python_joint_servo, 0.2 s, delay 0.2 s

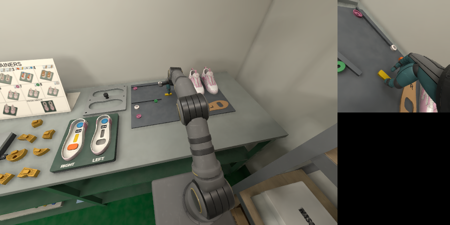R joints -7 42 -13 66 15 36 -9, 671 6 864, 0 0 -100, 100 0 0, 15, tips 13 20 105, 13 59 106, 6 36 62. Torso joints 420. Base. Head -12 48. Camera 17 142 1390, 65 -14 -74, -21 -98 0
arm.servo_j([-0.120, 0.738, -0.226, 1.153, 0.259, 0.624, -0.156])
arm.gripper.move(0.015)
arm.move_thumb(0.013, 0.020, 0.105)
arm.move_index(0.013, 0.059, 0.106)
arm.move_middle(0.006, 0.036, 0.062)
torso.move(0.420)
base.move(0.000, 0.000, 0.000)
head.move(-0.209, 0.839)

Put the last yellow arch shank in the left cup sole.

arm.servo_j([-0.114, 0.766, -0.213, 1.179, 0.268, 0.570, -0.168])
arm.move_thumb(0.013, 0.021, 0.105)
